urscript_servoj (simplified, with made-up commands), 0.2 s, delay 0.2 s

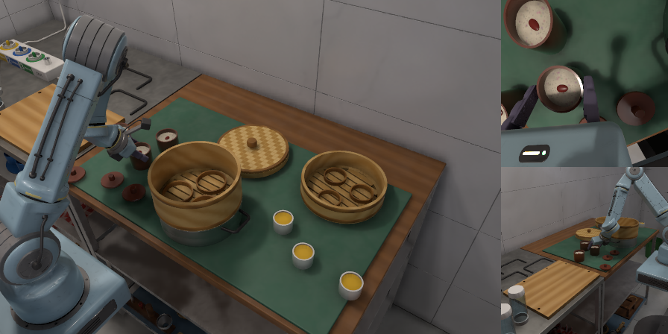R joints 8 39 45 135 -120 63 -52, 473 124 62, 52 -23 -82, -41 -91 0, 72. Torso joints 481. Camera -89 -676 865, 59 44 -68, 58 -81 -3
servoj([0.1345, 0.6814, 0.7930, 2.3617, -2.0933, 1.0943, -0.9033])
rq_move(1)
set_torso([0.481])

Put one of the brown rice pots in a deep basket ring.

servoj([0.1266, 0.6963, 0.7835, 2.3623, -2.1175, 1.0984, -0.8917])
